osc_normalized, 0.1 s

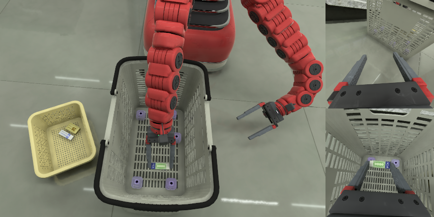R 793 -99 162, 57 7 -82, 4 -100 -5, 62. L 610 234 120, 44 -82 -37, -73 -57 37, 80. Camera 966 -121 844, -49 2 -87, -6 100 6

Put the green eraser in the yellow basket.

[0.042, -0.049, 0.137, 0.022, 0.006, 0.002, -0.30, 0.001, -0.001, 0.000, 0.000, 0.000, 0.000, -1.00]
